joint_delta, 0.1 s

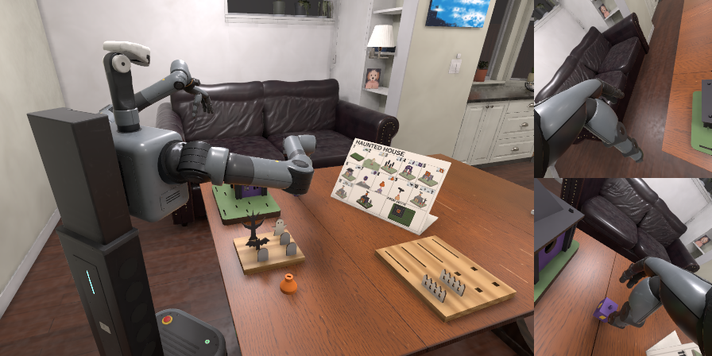R joints 47 66 -45 91 80 -50 -3, 678 -282 110, 4 3 -100, 84 54 5, 63, tips 17 7 124, 27 86 125, 6 86 125, -13 40 67. L joints 69 64 -35 116 67 -98 58, 583 167 371, 0 0 -100, -100 0 0, 96, tips 17 13 122, 29 -106 123, 6 -107 125, -18 -107 121. Torso joints 588. Base. Camera -508 -747 673, 81 42 -42, 46 -89 1

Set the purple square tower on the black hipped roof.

R486487490488477520506501t500500500i500501500m500500500r500500500 B500500500
